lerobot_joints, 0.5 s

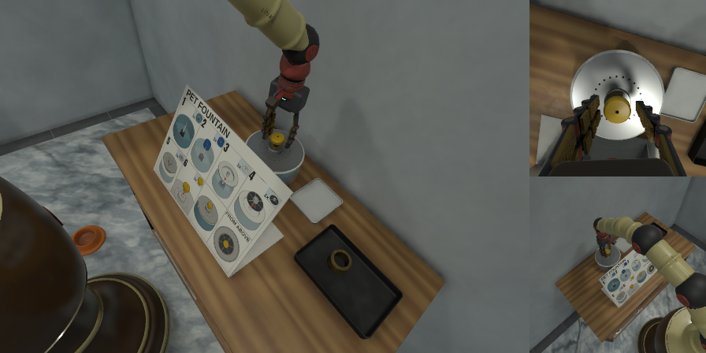R joints 23 52 19 57 0 52 -23, 729 -289 146, -1 0 -100, 0 -100 0, 60. Torso joints 327. Base. Camera 190 -510 687, 56 25 -79, 54 -83 12
{"j1.pos": 22.6, "j2.pos": 51.7, "j3.pos": 18.9, "j4.pos": 57.5, "j5.pos": 0.2, "j6.pos": 52.0, "j7.pos": -22.7, "grip.pos": 45, "t1.pos": 326.9, "forward.pos": 0.0, "left.pos": 0.0, "turn_left.pos": 0.0}

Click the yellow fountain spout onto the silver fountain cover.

{"j1.pos": 22.6, "j2.pos": 51.1, "j3.pos": 18.7, "j4.pos": 57.7, "j5.pos": 0.2, "j6.pos": 52.7, "j7.pos": -22.8, "grip.pos": 68, "t1.pos": 327.0, "forward.pos": -0.1, "left.pos": 0.0, "turn_left.pos": 0.0}
